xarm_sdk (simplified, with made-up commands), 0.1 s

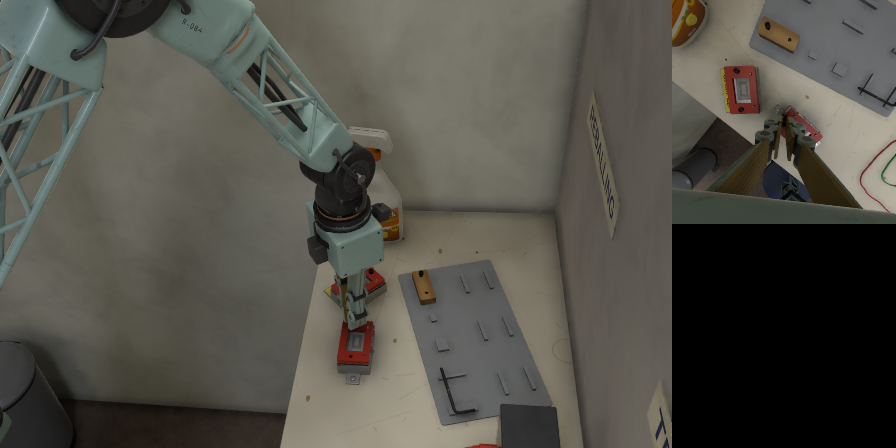R 498 554 64, 0 0 -100, 58 -81 0, 7. Camera 691 -274 1059, -18 72 -67, 98 16 -9
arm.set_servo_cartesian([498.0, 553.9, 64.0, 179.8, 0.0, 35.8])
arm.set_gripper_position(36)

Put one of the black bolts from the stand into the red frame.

arm.set_servo_cartesian([498.1, 553.8, 61.6, 179.9, -0.1, 35.8])
arm.set_gripper_position(0)
